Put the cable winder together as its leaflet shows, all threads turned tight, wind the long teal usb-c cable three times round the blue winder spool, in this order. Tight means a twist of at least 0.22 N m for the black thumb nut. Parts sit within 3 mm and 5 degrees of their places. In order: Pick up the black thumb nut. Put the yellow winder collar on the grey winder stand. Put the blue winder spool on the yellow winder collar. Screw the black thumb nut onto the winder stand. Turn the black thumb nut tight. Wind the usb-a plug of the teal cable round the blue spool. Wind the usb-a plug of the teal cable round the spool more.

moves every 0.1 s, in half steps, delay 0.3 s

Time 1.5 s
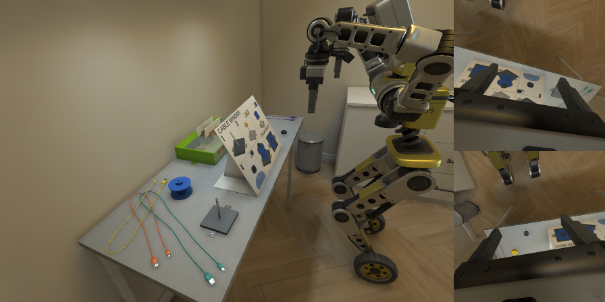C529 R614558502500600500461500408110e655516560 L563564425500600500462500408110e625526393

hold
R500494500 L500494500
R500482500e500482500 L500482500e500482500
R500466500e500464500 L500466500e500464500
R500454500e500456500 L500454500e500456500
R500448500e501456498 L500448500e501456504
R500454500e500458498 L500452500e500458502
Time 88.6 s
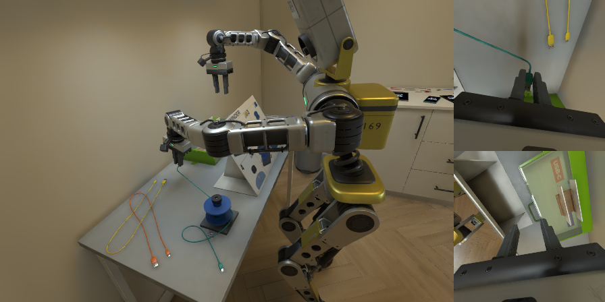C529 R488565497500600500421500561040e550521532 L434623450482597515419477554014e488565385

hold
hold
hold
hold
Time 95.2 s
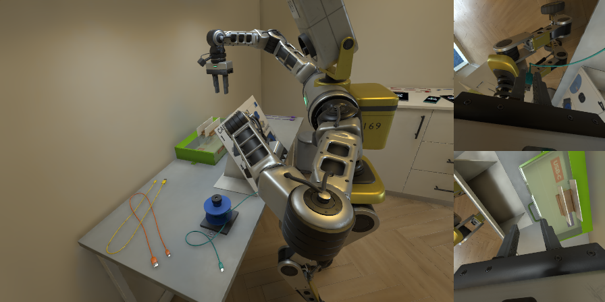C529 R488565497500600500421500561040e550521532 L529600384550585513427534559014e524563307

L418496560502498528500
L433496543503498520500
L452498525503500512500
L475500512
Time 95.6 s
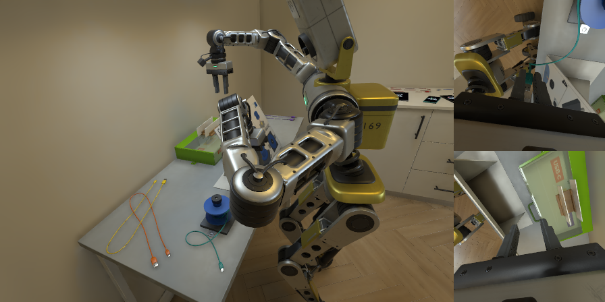C529 R488565497500600500421500561040e550521532 L513599400529595511420518557014e505564323

hold
hold
hold
hold
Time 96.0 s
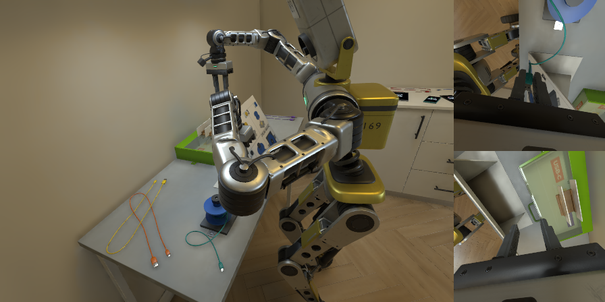C529 R488565497500600500421500561040e550521532 L504599405522597512419512557014e500563329

L520514493500500498500
L541532485500500494500
L555550480497500492500
L557566480497500490500
L543580485497502490500
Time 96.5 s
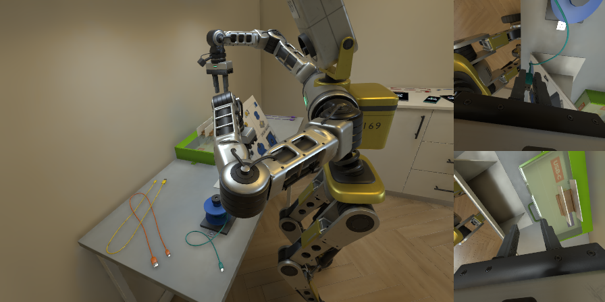C529 R487565497500600500421500561040e550521532 L507601404523597512419512557014e500564329

L523588490497502492500e515534487
L510592495500500494500e512530497
L500590500500500496500
L472564506500498498500
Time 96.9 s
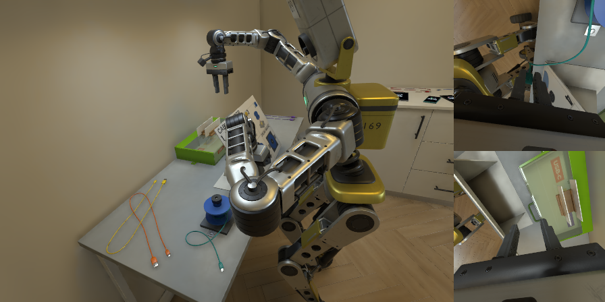C529 R488565497500600500421500561040e550521532 L517617401530595510420519557014e505570324

L445536514502496502500
L431516521502496504500
L428506525502494504500
L428500527504494504500
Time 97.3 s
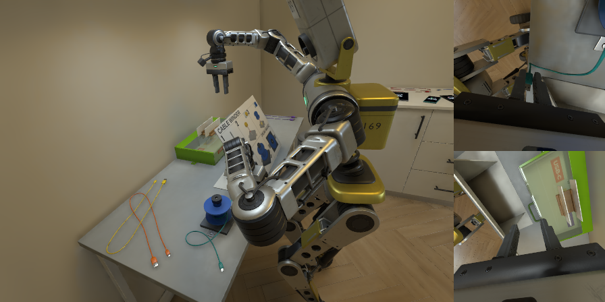C529 R488565497500600500421500561040e550521532 L514633401533594510420522557014e506577324

L430500529504494506500
L430498533504494506500
L432496533504494506500
L448492526502494506500
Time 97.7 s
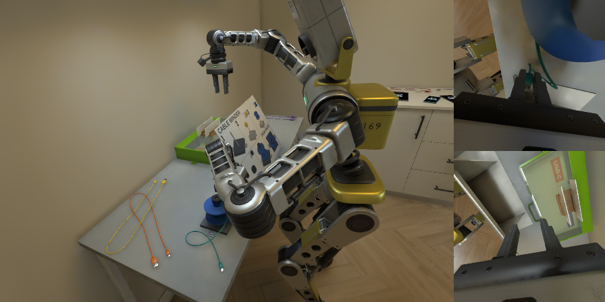C529 R488565497500600500421500561040e550521532 L498635407530594513418518554014e502578329

L465490516502494504500
L483492509
hold
hold
